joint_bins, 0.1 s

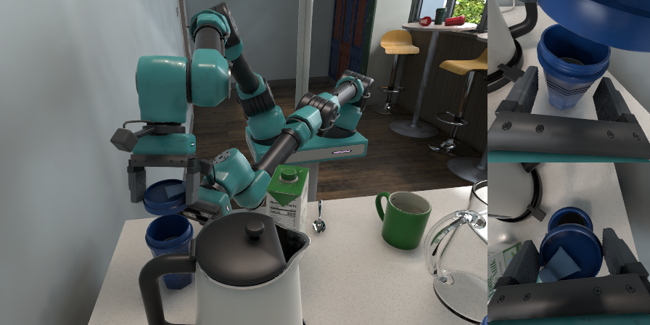R joints 10 40 61 -26 53 -167, 781 -517 184, 40 -11 -91, -28 -96 0, 84. L joints -40 93 29 -131 10 -63, 769 -500 81, 77 -59 -23, -61 -79 -1, 76. Camera 1231 -440 479, -87 12 -48, 16 99 -5

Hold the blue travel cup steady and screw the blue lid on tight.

128 128 128 128 128 128 220 128 129 126 134 128 122 201
